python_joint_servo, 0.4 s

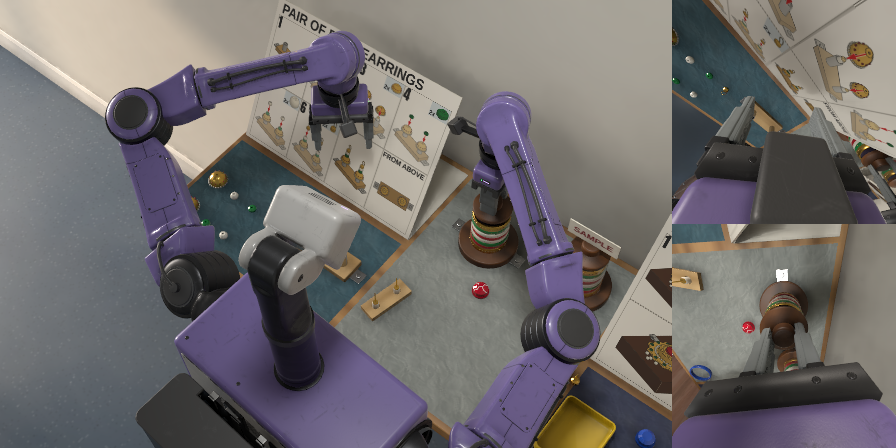R joints 88 0 115 62 -47 -145 -164, 546 35 143, 0 0 -100, 98 18 0, 31. L joints 134 65 62 107 -29 -120 122, 460 310 168, 0 0 -100, 68 -73 0, 80. Torso joints 667. Base. Camera -253 -454 1445, 37 42 -83, 68 -73 -7
right.servo_j([1.539, -0.001, 2.014, 1.085, -0.812, -2.534, -2.855])
right.gripper.move(0.031)
left.servo_j([2.346, 1.127, 1.076, 1.867, -0.502, -2.086, 2.137])
left.gripper.move(0.080)
torso.move(0.667)
base.move(0.000, 0.000, 0.000)

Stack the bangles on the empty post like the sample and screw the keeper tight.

right.servo_j([1.596, 0.024, 1.906, 1.085, -0.796, -2.403, -2.437])
right.gripper.move(0.020)
left.servo_j([2.341, 1.129, 1.075, 1.868, -0.508, -2.082, 2.133])
torso.move(0.669)
